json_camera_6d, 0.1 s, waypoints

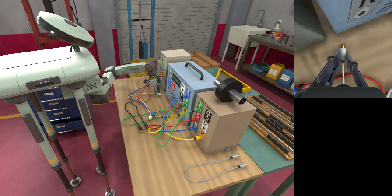R 88 -42 1298, 26 81 53, -12 57 -81, 17. Base. Camera 1549, 0 -82 -57
{"arm": {"position": [0.088, -0.042, 1.298], "rotation": [0.959, -0.145, -0.245, -0.122, 0.570, -0.813], "gripper": 0.017}, "base": [0.000, 0.000, 0.000]}

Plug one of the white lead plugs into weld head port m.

{"arm": {"position": [0.088, -0.040, 1.298], "rotation": [0.958, -0.138, -0.252, -0.132, 0.569, -0.812], "gripper": 0.000}, "base": [0.000, 0.000, 0.000]}
